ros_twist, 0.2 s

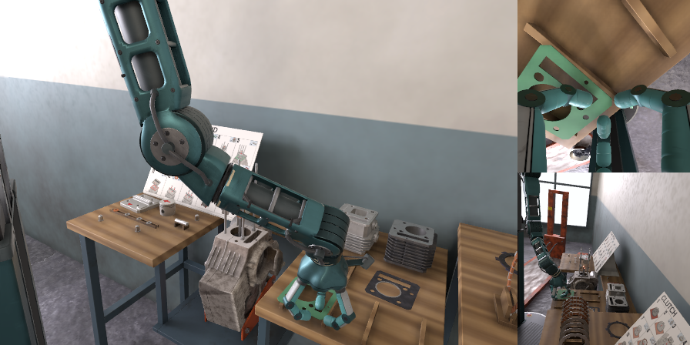R 385 -141 9, 1 0 -100, -78 -63 -1, 31, tips 0 -24 136, 21 12 136, -20 12 137. Base. Camera -26 -502 485, 54 78 -32, 83 -56 4

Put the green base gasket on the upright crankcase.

twist: {linear: {x: 0.000, y: 0.000, z: 0.000}, angular: {x: 0.00, y: 0.00, z: 0.00}}
gripper: {position: 0.022}
thumb: {thumb_x: 0.000, thumb_y: 0.022, thumb_z: 0.000}
index: {index_x: -0.021, index_y: -0.013, index_z: 0.002}
middle: {middle_x: 0.025, middle_y: -0.018, middle_z: 0.001}
cmd_vel: {linear: {x: 0.000, y: 0.000}, angular: {z: 0.00}}
